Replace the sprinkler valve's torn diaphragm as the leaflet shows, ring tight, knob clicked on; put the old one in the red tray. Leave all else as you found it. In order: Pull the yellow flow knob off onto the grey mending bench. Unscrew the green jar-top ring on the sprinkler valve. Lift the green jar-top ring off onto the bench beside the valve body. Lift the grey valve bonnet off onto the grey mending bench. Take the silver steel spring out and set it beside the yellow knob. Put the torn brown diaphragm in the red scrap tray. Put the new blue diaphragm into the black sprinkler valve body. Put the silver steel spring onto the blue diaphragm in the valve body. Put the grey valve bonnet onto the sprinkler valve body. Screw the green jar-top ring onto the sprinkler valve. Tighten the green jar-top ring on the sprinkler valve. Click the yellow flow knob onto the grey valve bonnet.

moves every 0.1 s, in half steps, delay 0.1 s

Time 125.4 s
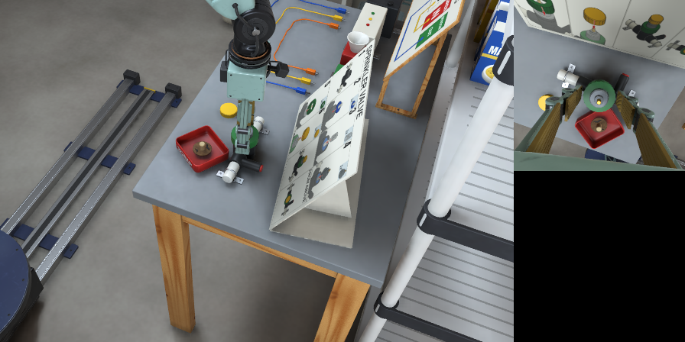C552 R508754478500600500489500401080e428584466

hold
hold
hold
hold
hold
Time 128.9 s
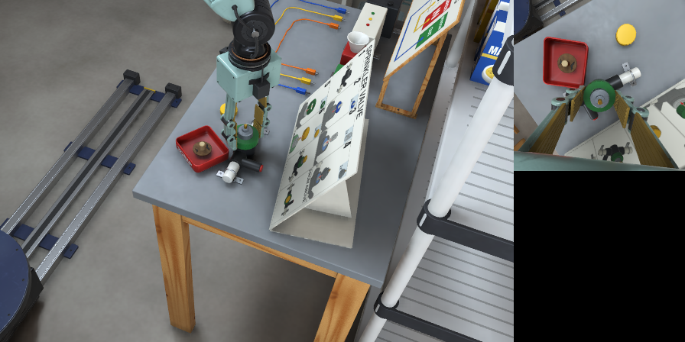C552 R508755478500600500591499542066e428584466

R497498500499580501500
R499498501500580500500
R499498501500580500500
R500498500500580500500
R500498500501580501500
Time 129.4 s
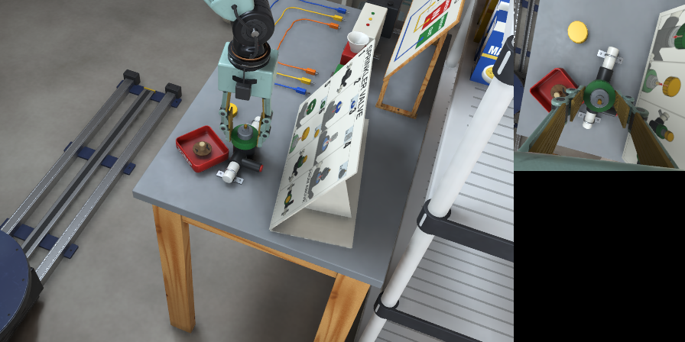C552 R508755478501600500594499465066e428584466

R500498500501578501500
R500498500501578501500
R500498500501578501500
R500500500500562500500
R500500500500542500500
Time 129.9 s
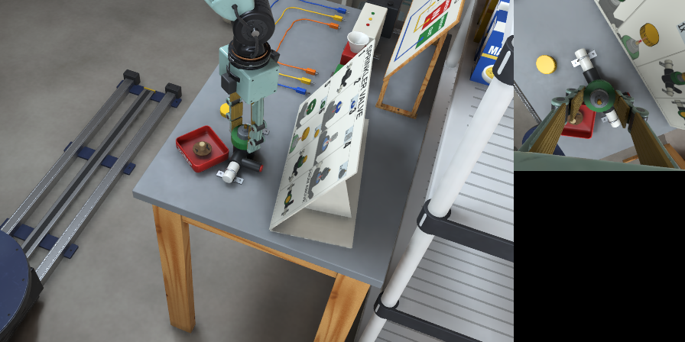C552 R508755478500600499548499412066e428584466

R500500500500522500500
hold
hold
R500500500500500500514
hold
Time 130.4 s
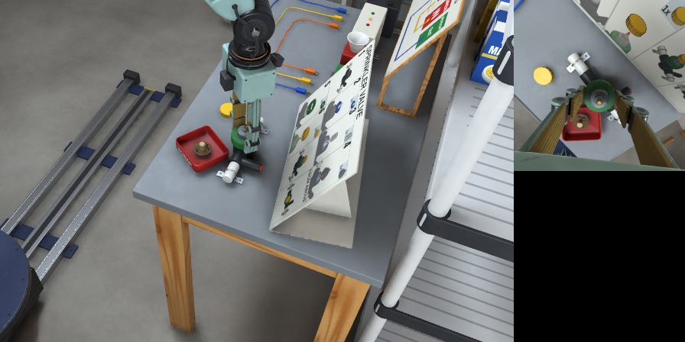C552 R508755478500600499539499408066e428584466

hold
hold
R500500500500496500500
R500500500500484500500
R500500500500466500500
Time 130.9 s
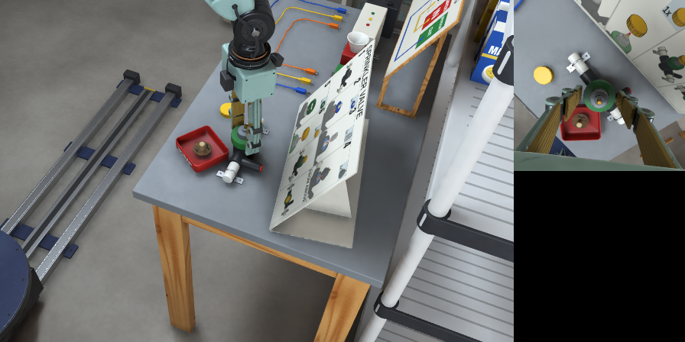C552 R508755478500600500544499410080e428584466

R500500500501446501500
R500500500501430501500
R500500500500424500500
R500500500500424500500
R500500500500424500500
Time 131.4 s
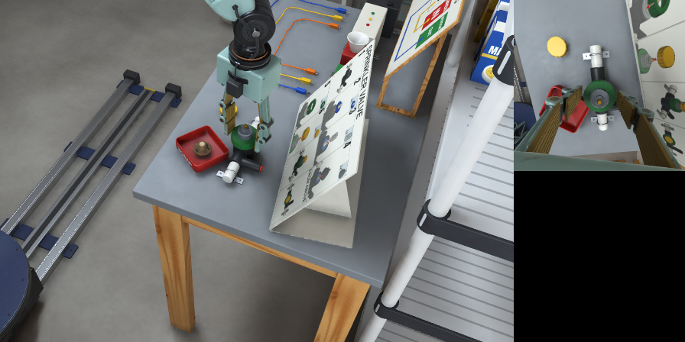C552 R508755478500600500589500455080e428584466

R501502499500424500500
R500500500500424500500
R500500500500422500500
R500500500500424500500
R500500500500438500500
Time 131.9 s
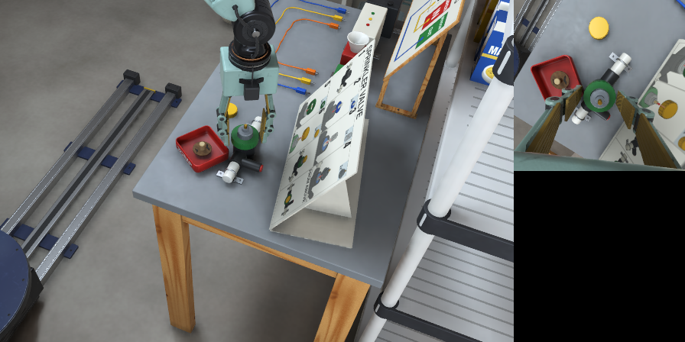C552 R508755478500600500596500528080e428584466

R500500500500456500500
R500500500500474500500
hold
hold
R500500500500502500475
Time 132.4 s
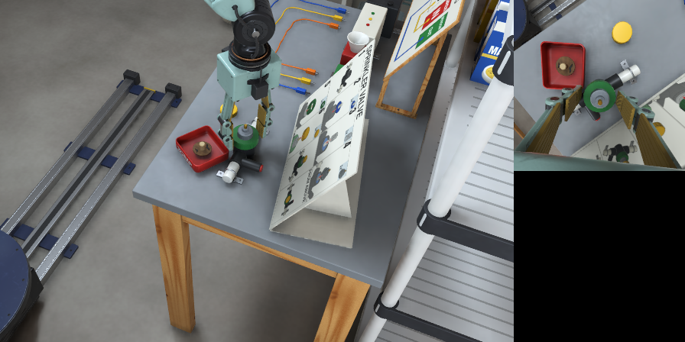C552 R508755478500600500587500549080e428584466

hold
hold
hold
hold
hold
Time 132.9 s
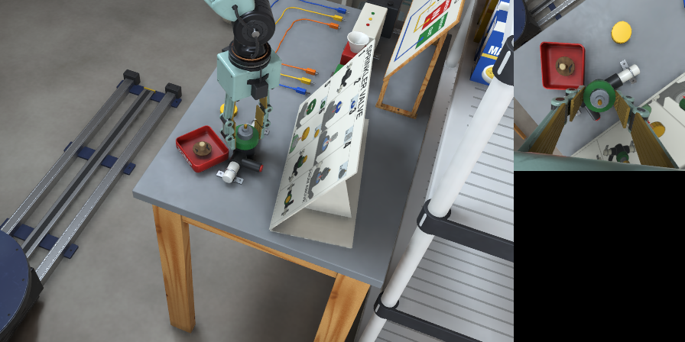C552 R508755478500600500587500548066e428584466

hold
R499500499500512500500
R499500499500530500500
R499500499500552500500
R499500499500568500500
R500500500500576500500
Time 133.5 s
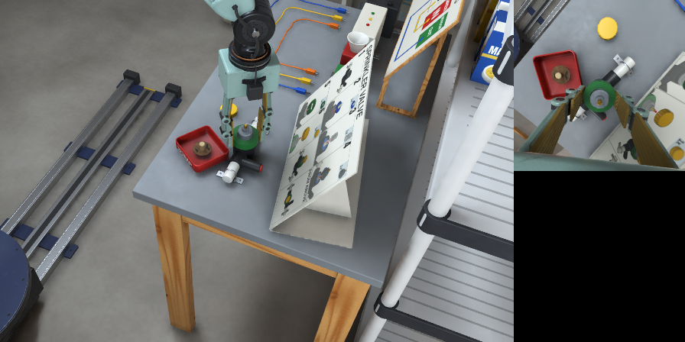C552 R508755478500600500599500514066e428584466

R500500500500580500500
R500500500500580500500
R499500499500578500500
R499500499500576500500
R500500500500562500500
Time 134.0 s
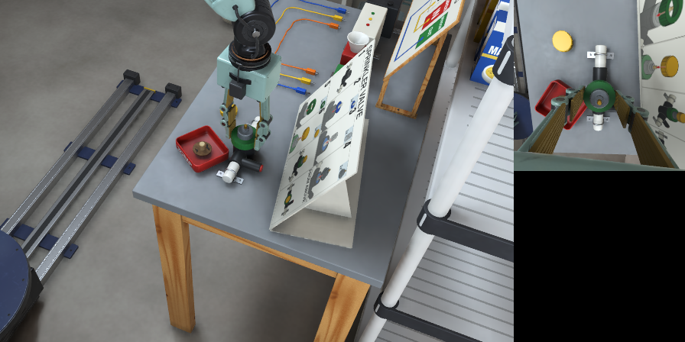C552 R508755478500600500581500441066e428584466

R500500500500542500500
R500500500500524500500
hold
R500500500500506500500
hold
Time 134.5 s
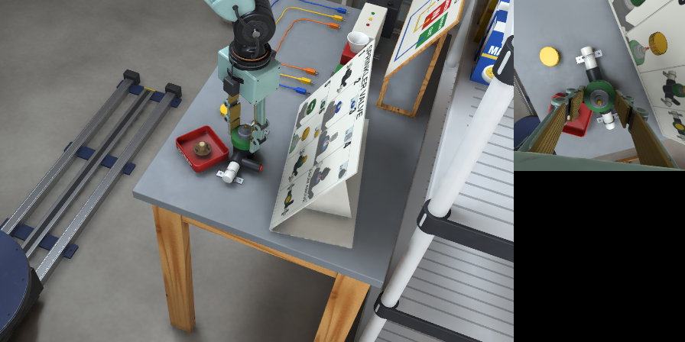C552 R508755478500600500568500427066e428584466

hold
R500500500500512500500
R500500500500520500500
R500500500500522500500
R500500500500520500500
R499500499500516500500
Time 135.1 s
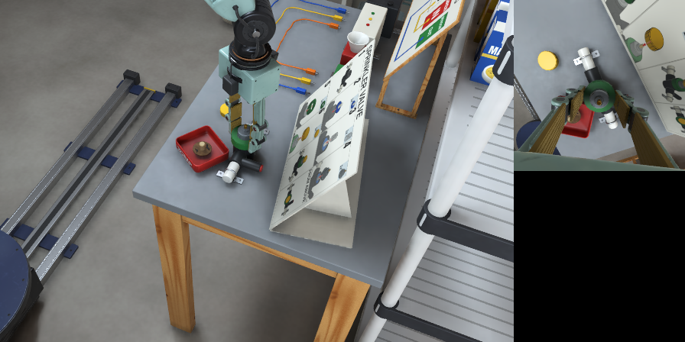C552 R508755478500600500561500421066e428584466

hold
hold
R499500499500508500522
hold
hold
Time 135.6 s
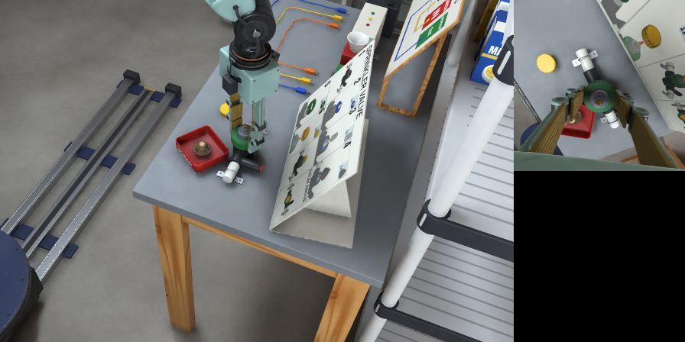C552 R508755478500600500558500418078e428584466

hold
R500494500
R499472501503502497500
R496444504507500493500
R484420515512496484500
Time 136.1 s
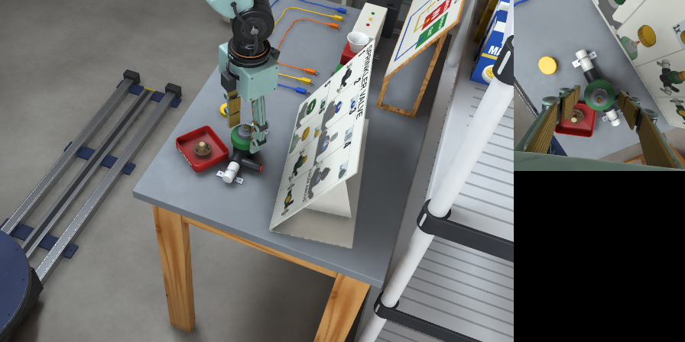C552 R508749478503600502556500417088e425579465

R470416527516492479500
R462442536517492481500
R462476539516494485500
R464494540514494488500
R465494536512494489480
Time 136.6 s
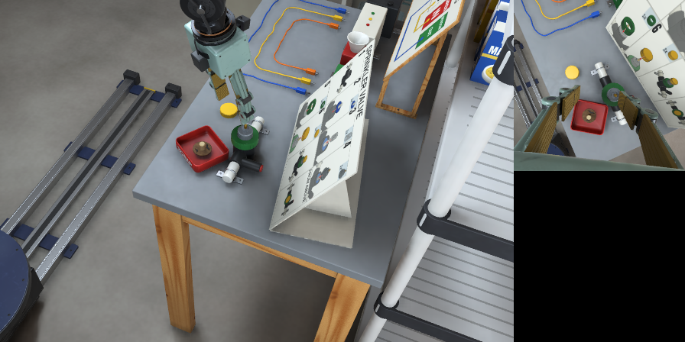C552 R498736488520597516561500421088e411560464

R476500527511496491500
R485510519508498494500
R488512519508498497500
R488510519507496495500
R490510518507496495500
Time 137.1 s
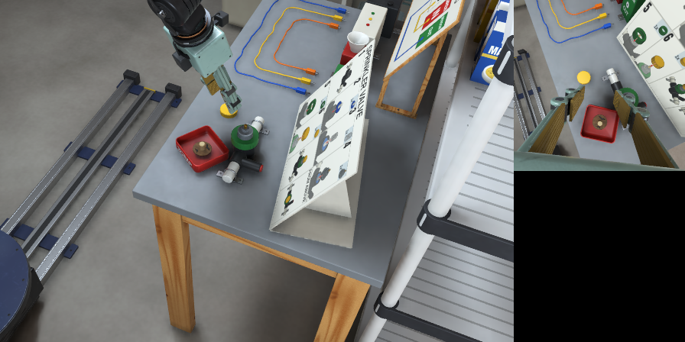C552 R493738494527594523563500423068e409558465

R488510516507498495500
R488510516505498494500
R487512518505496494500
R490514520505496494500
R494518519507498493500
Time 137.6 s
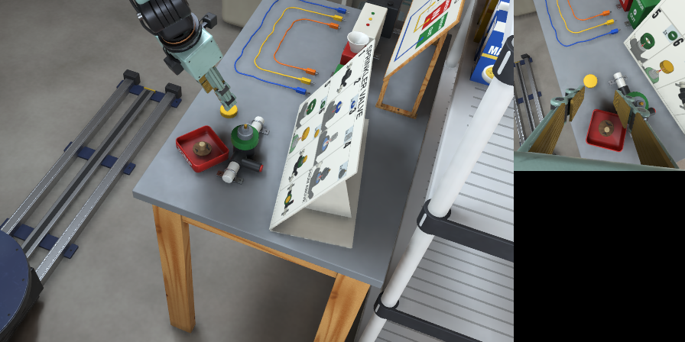C552 R490740498531591527565500424068e410559466

R495522517507498493500
R498522517507498493500
R497524519508498494500
R497522519507498493500
R498522517507496493500
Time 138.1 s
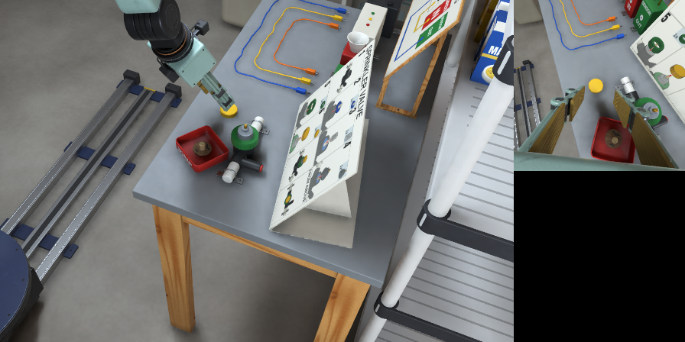C552 R489747504537587533567500425068e414564468

R501528520507496493500
R510534519508498491500
R511528515507498493500
R505512507
hold
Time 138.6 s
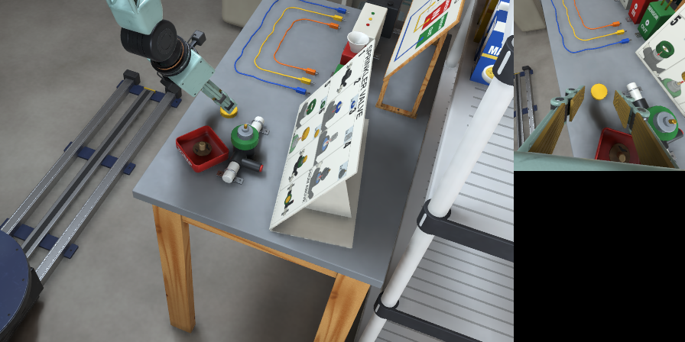C552 R491754508541583538568500427068e419571469

R499500499
hold
hold
R501504501
R510520509
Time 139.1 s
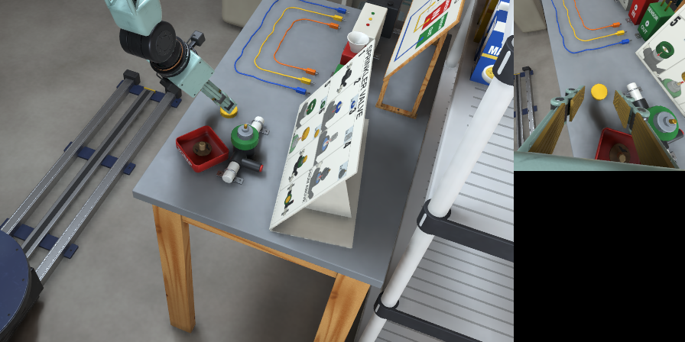C552 R491754508541583538568500427068e420572469

R519538517
R524548521
R524544521
R517532518
R511520512
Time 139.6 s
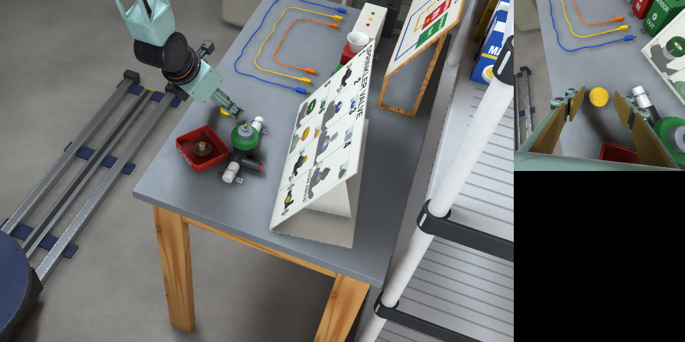C552 R496765513540583538568501427068e426582473

R504508504
hold
hold
R500500500500500500467
hold
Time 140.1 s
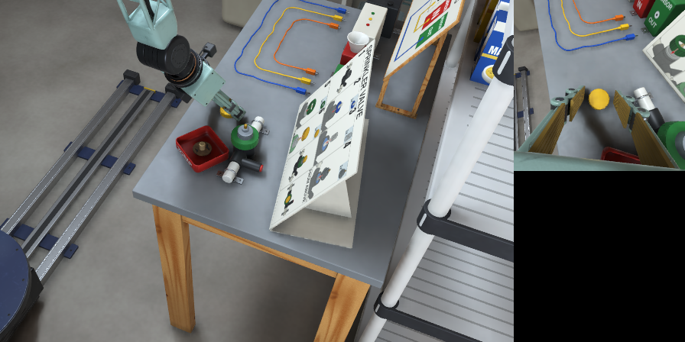C552 R497766513541583538568500427068e426584474

hold
hold
hold
hold
hold
